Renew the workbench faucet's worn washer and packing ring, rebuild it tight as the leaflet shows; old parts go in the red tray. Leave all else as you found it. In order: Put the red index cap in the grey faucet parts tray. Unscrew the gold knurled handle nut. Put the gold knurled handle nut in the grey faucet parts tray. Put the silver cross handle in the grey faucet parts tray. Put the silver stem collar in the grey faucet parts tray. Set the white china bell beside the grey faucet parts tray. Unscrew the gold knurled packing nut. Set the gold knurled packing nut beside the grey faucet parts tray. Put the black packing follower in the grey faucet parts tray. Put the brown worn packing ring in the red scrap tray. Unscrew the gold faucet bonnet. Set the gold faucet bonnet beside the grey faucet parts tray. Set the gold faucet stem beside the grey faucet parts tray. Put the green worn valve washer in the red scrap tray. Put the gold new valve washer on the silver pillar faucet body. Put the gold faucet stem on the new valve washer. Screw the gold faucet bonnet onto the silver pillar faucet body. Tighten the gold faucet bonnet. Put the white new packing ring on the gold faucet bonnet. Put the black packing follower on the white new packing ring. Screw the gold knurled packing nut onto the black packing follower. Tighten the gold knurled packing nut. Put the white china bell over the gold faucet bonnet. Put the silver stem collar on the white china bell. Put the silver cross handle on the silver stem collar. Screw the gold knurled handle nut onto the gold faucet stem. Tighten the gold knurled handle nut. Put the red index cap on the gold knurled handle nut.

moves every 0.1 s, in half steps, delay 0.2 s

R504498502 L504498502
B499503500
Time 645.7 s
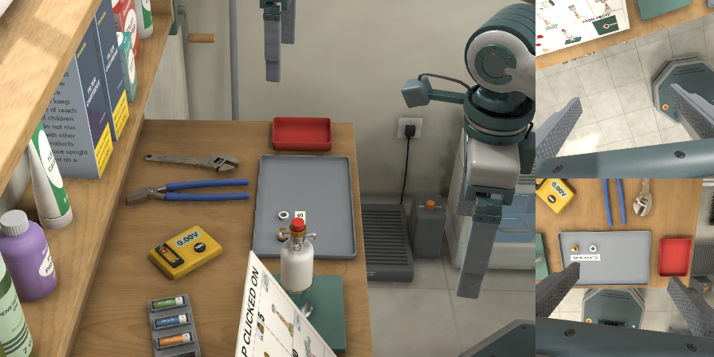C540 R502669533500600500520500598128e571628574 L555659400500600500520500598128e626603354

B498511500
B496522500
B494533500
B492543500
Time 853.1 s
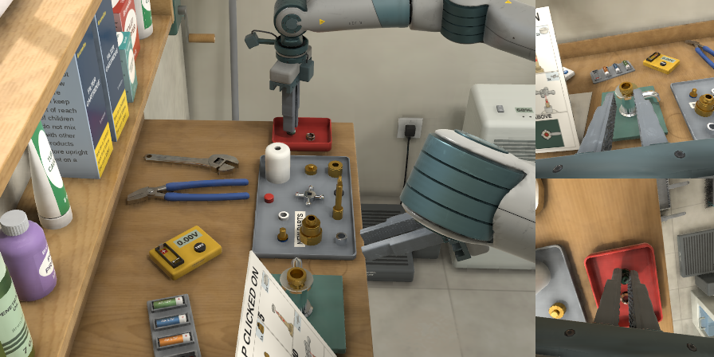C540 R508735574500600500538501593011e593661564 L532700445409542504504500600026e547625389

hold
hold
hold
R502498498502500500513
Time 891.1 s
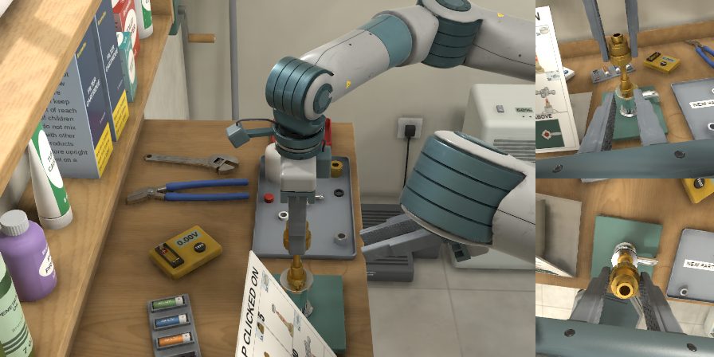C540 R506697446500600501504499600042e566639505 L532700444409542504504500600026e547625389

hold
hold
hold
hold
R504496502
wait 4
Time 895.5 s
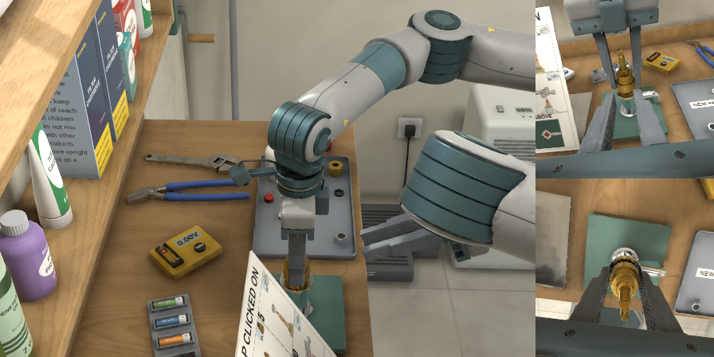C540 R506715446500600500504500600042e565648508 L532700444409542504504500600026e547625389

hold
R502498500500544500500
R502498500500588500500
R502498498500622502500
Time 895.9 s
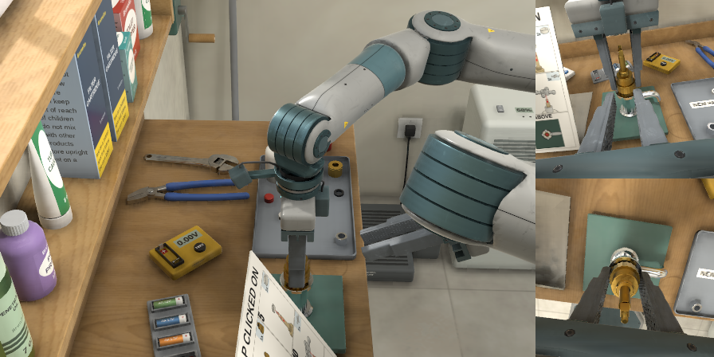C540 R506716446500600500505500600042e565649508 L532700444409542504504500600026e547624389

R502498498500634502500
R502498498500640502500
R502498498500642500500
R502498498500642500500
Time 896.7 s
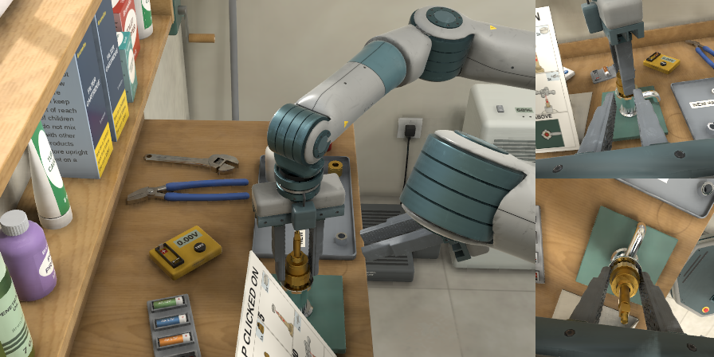C540 R507716446500600500599500510042e565647507 L532700445409542504504500600026e547625389

R502498498500644502500
R502498498500642502500
R502498498500642502500
R502498498500642502500
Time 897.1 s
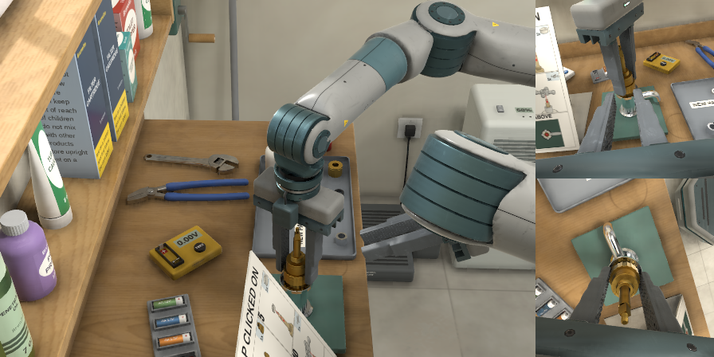C540 R507716446500600500577500437042e566645507 L532700444409542504504500600026e547625389

R500498498502642502500
R500498500502642500500e503482488
R500498500502644500500
R502498500502644500500
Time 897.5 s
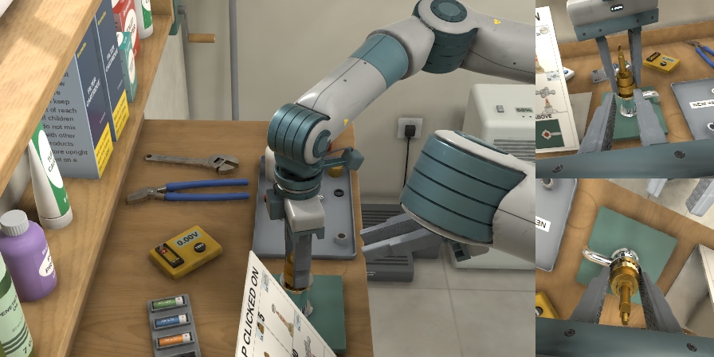C540 R507716446500600500510500401042e566643507 L532700445409542504504500600026e547625389

R502498500502644500500
R502498500502642500500
R502498500502642500500
R502498500502642500500
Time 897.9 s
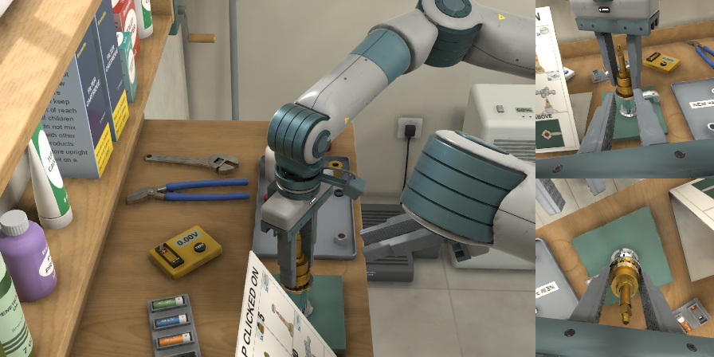C540 R507716446500600499437499423042e567639506 L532700444409542504504500600026e547625389

R502498500502644500500
R502498500502644500500
R502498500500636500500
R502498500500600500500
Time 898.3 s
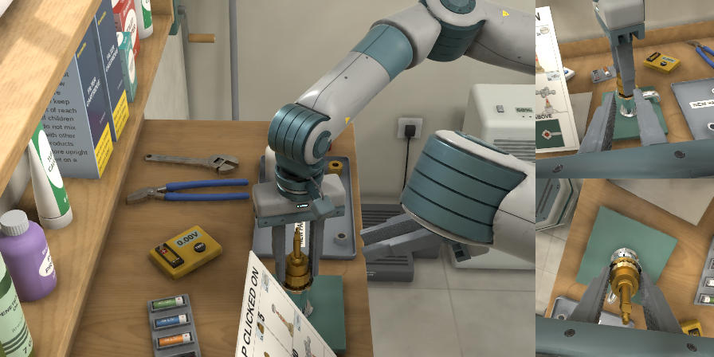C540 R507716446500600500401500490042e567636505 L532700444409542504504500600026e547625389

hold
hold
hold
hold
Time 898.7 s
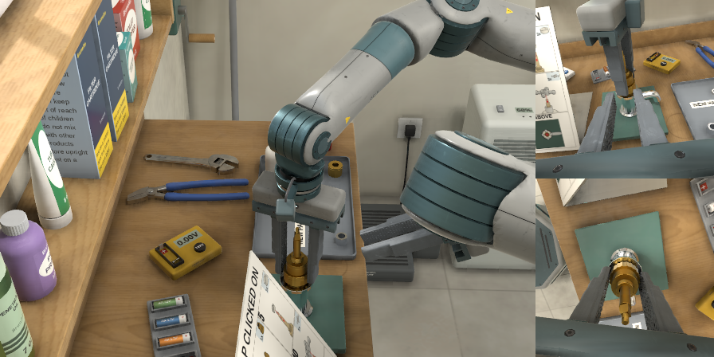C540 R506716446500600500408500540042e568633504 L532700444409542504504500600026e547625389

hold
R502498500500500500510
R502498500500500500508
R502498500500494500500
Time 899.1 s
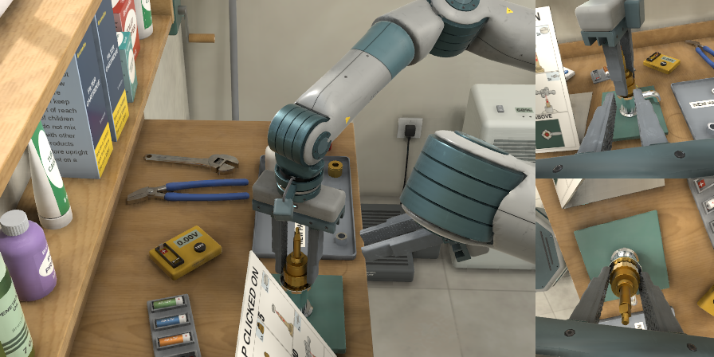C540 R506716446500600500409500542045e568633504 L532700444409542504504500600026e547625389

R504498500500454500500
R504498500500410500500
R502498500500376500500
R502500500500360500500
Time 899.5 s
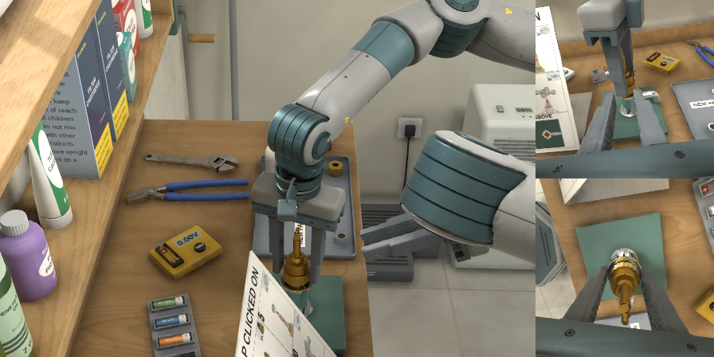C540 R506716446500600500405500531050e568634504 L532700444409542504504500600026e547625389

R502500500500354500500
R502498500500350500500
R504498500500350500500
R502498500500350500500
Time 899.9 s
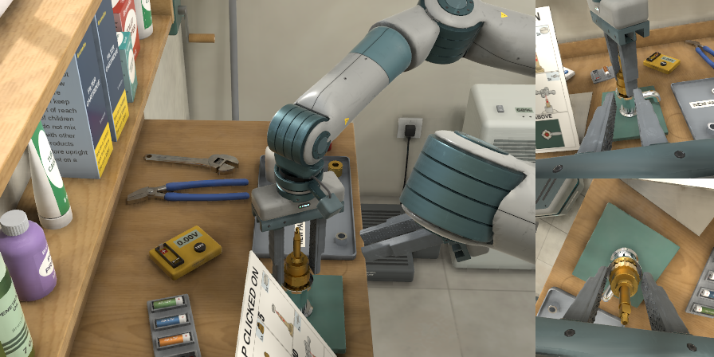C540 R506716446500600500410500457050e567637505 L532700444409542504504500600026e547625389

R502498500500350500500
R502498500500350500500e496516498
R502498500500350500500
R502498500500348500500
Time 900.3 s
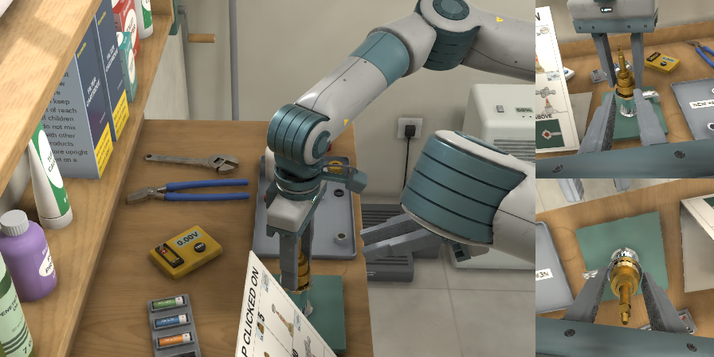C540 R506716446500600500470500404050e566641506 L532700444409542504504500600026e547625389

R504498500500348500500
R502498500500350500500
R502498500500350500500
R502498500500350500500
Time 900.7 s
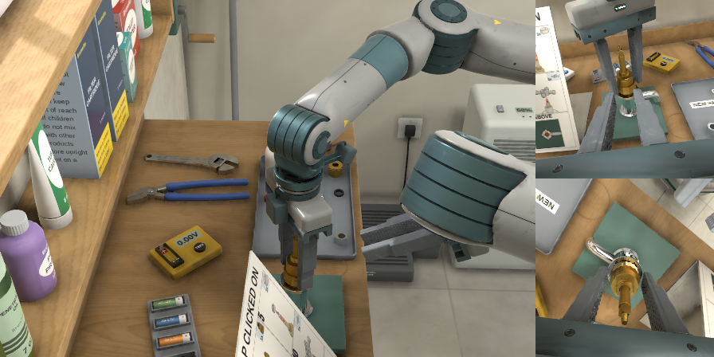C540 R507716446500600500551500414050e566643507 L532700444409542504504500600026e547624389

R502498500500350500500
R502498500500350500500
R504498500500350500500
R504498500500350500500
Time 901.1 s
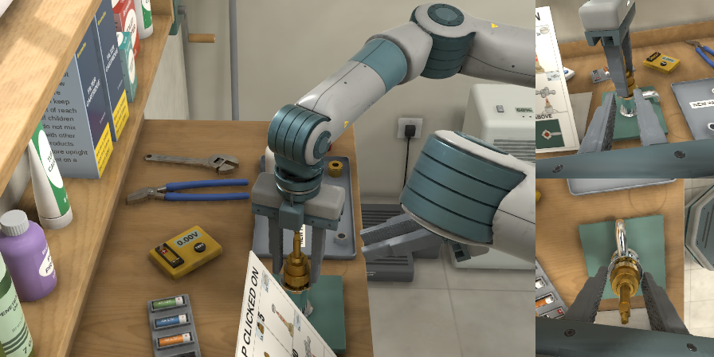C540 R506716446500600500598500479050e566645507 L532700444409542504504500600026e547625389

R502498500500350500500
R502498500500350500500
R502498498500350500500
R502500500502348500500
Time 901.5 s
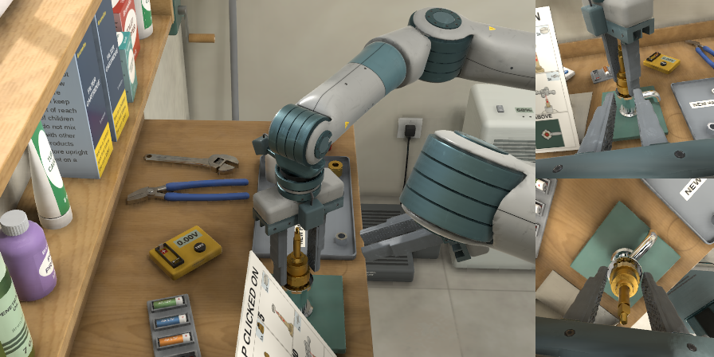C540 R507716446500600500582500557050e565648508 L532700444409542504504500600026e547625389

R502500500502348500500
R502498500500350500500
R502498500500350500500
R502498500500358500500
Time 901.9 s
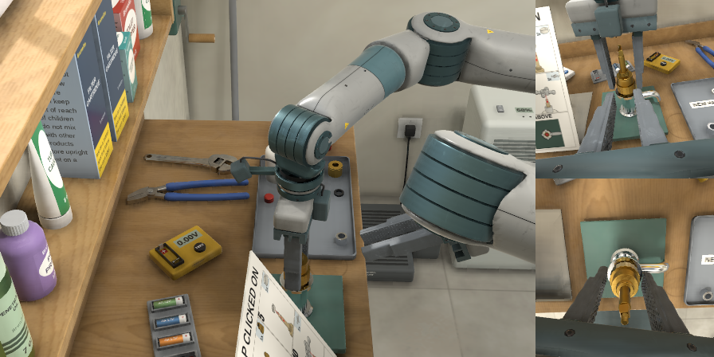C540 R506716446500600500513500599050e565650508 L532700444409542504504500600026e547625389

R504498500502396500500
R504498500502440500500
hold
R502498500500490500460
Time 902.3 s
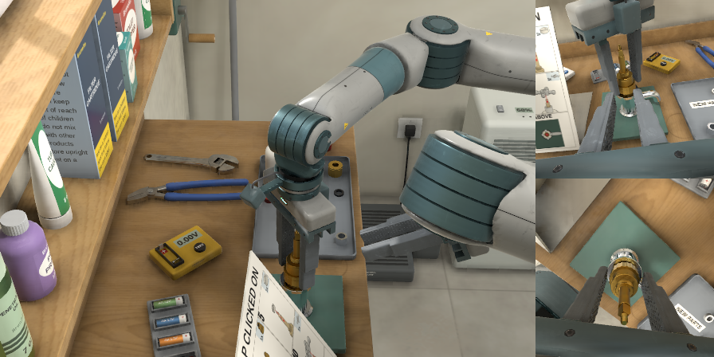C540 R506716446500600500446500584050e565651508 L532700444409542504504500600026e547625389

R502498500500498500460
R502498500500500500490
R502498500500500500490
R502498500500508500490
R502498500500546500500e500496496
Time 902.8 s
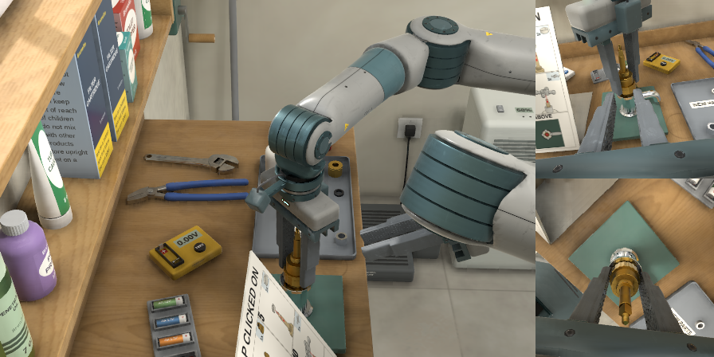C540 R507716446500600500440500580042e565651508 L532700444409542504504500600026e547625389

R502498500500592500500
R502498500500626500500
R502498500500642500500
R502498500500648500500
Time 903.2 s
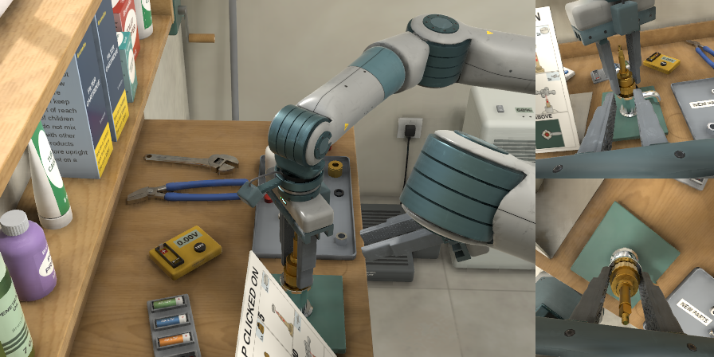C540 R507716446500600500465500594042e565650508 L532700444409542504504500600026e547624389

R502498500500652502500
R502498500500652502500
R502498498500652502500e500488494
R502498498500652502500
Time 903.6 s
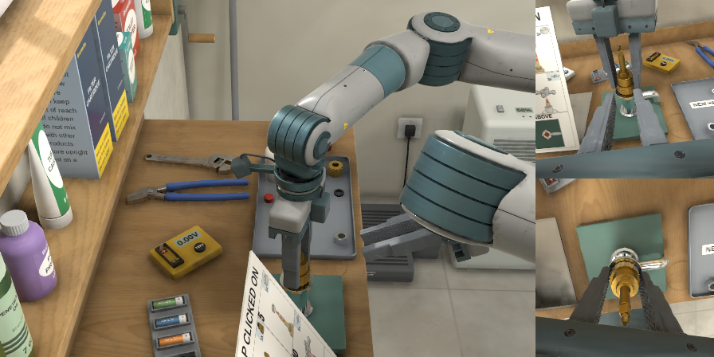C540 R507716446500600500544500590042e565649508 L532700444409542504504500600026e547624389

R502498498500652502500
R502498500500652502500
R502498500500652502500
R502498500500652502500
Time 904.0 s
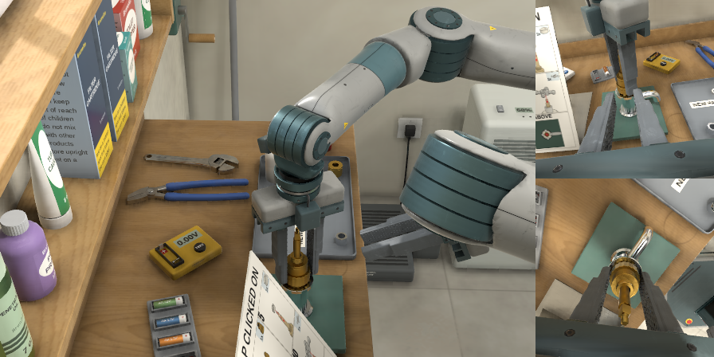C540 R507716446500600500596500528042e565647507 L532700444409542504504500600026e547625389

R502498500500652502500
R502498500500652502500
R502498500500652502500
R502498500502652502500
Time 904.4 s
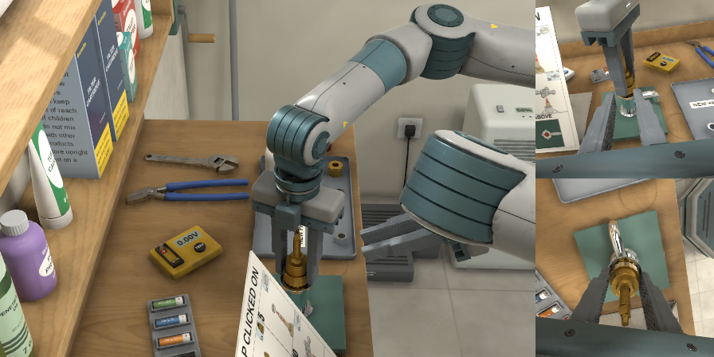C540 R507716446501600500585499447042e566646507 L532700444409542504504500600026e547624389

R502498500502652502500e501482490
R502498500502652502500
R502498500502652500500
R502498500502654500500
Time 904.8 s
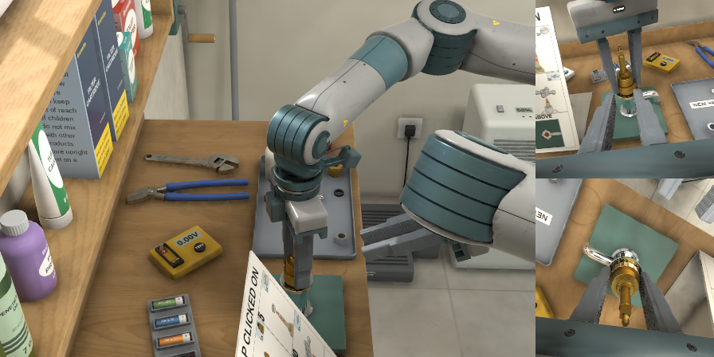C540 R507716446500600499518499402042e566644507 L532700444409542504504500600026e547624389

R502498500502654500500
R502498500502652500500
R502498500502652500500
R502498500502652500500
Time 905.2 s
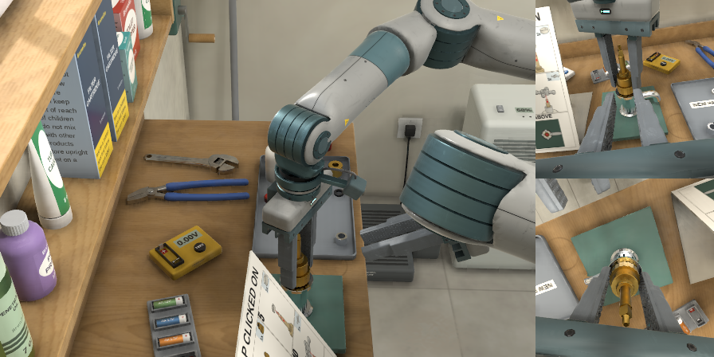C540 R507717446500600499439499421042e566640507 L532700444409542504504500600026e547624389

R502498500502652500500e504476480
R502498500500652500500
R502498500500644500500
R502498500500606500500
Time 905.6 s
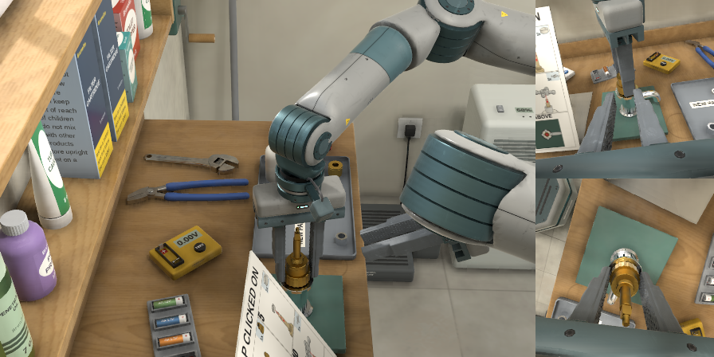C540 R507717446499600500400499492042e567637506 L532700444409542504504500600026e547625389

R502498500500562500500
hold
hold
hold
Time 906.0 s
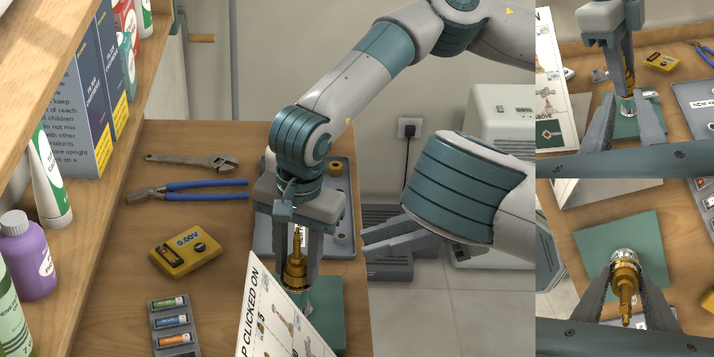C540 R507717446499600500411499546042e568633504 L532700444409542504504500600026e547625389

hold
R502498500500500500510
R502498500500500500508
hold
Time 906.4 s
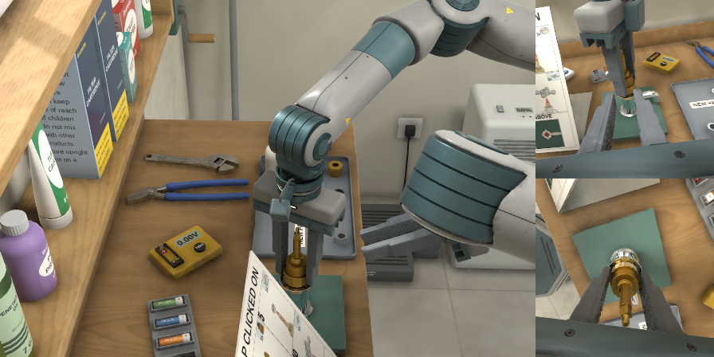C540 R507717446499600500412499548043e568633504 L532700444409542504504500600026e547625389

hold
R504498500500492500500
R504498500500454500500
R502498500500410500500
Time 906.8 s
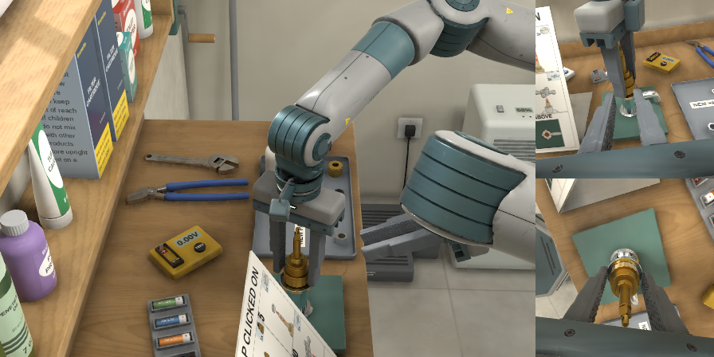C540 R506717446499600500412500548050e568633504 L532700444409542504504500600026e547625389

R502498500500374500500
R502498498500358500500
R502498500500352500500
R502498500500348500500
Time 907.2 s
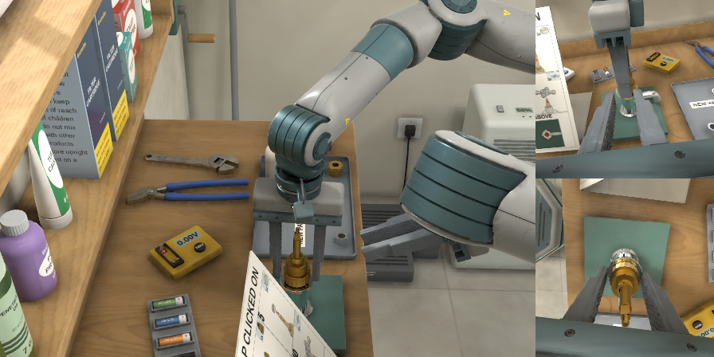C540 R506717446500600500400500502050e567635505 L532700444409542504504500600026e547625389

R502498500500348500500
R502500500502348500500
R502498500500348500500
R504498500500348500500
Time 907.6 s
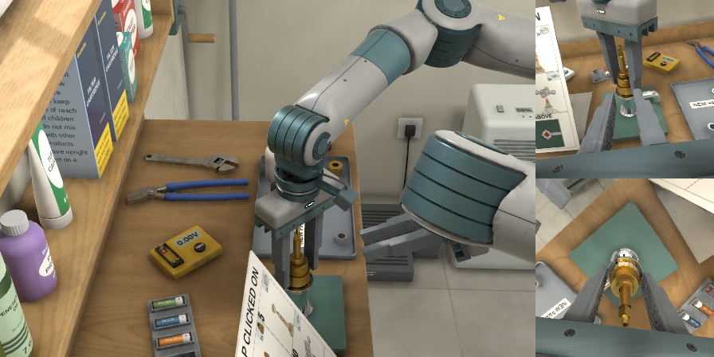C540 R506717446500600500431500427050e567639506 L532700444409542504504500600026e547625389

R502498500500348500500
R502498500500348500500
R502498500500348500500
R502498500500348500500
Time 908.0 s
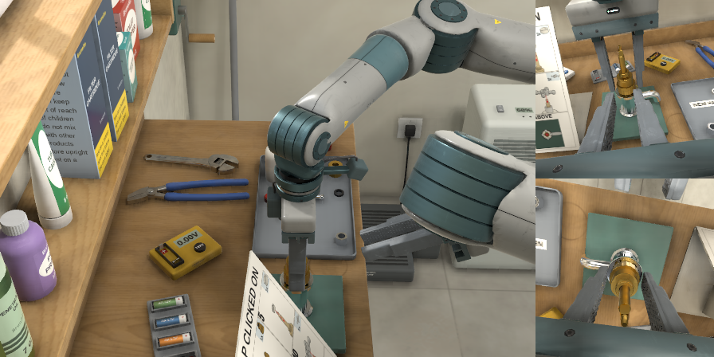C540 R506716446500600500508500400050e566643507 L532700444409542504504500600026e547625389

R502498500500348500500
R502498500500348500500
R502498500500348500500
R504498500500348500500e498508498
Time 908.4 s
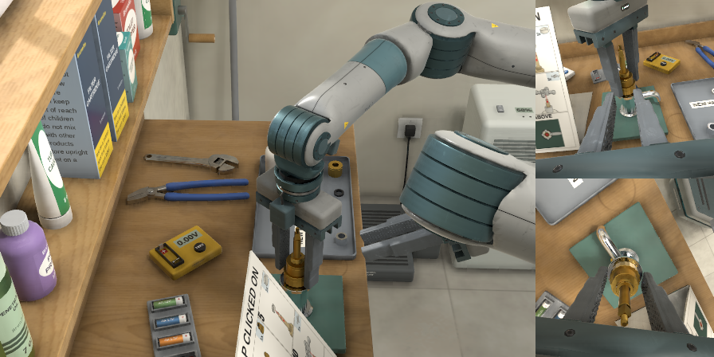C540 R506716446500600500579500439050e566645507 L532700444409542504504500600026e547625389

R504498500500348500500
R502498500500348500500
R502498500500348500500
R502498500500348500500
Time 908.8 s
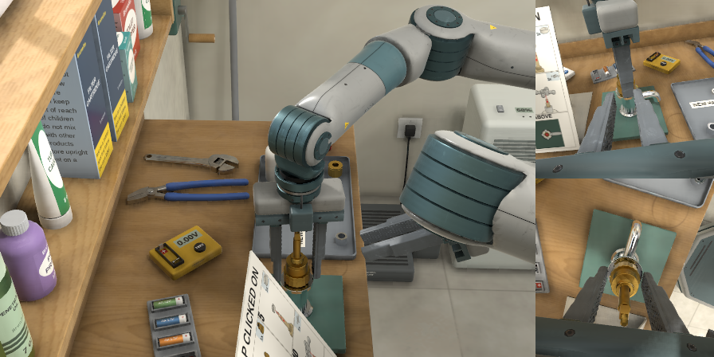C540 R507716446500600500598500518050e565647508 L532700444409542504504500600026e547625389

R502498500500348500500
R502498500500348500500
R502498500502348500500
R504498500502348500500
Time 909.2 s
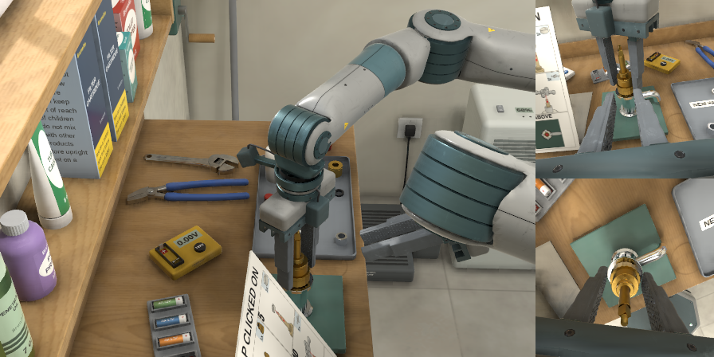C540 R506716446500600500553501585050e565649508 L532700444409542504504500600026e547625389

R504498498502348500500
R502498498500356500500
R502498500500394500500
hold
